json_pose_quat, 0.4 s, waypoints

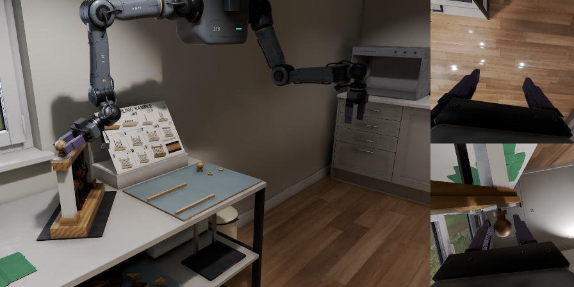R 106 -777 324, 16 -92 -36, 99 17 1, 48. L 550 331 326, 0 0 -100, 0 100 0, 94. Camera 1301 -1176 698, -71 64 -30, 67 74 0
{"right": {"position": [0.106, -0.777, 0.324], "rotation": [0.435, 0.532, 0.629, -0.364], "gripper": 0.048}, "left": {"position": [0.550, 0.331, 0.326], "rotation": [0.000, 0.000, -1.000, 0.000], "gripper": 0.094}}

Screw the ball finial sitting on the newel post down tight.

{"right": {"position": [0.106, -0.778, 0.326], "rotation": [0.279, 0.600, 0.713, -0.232]}}
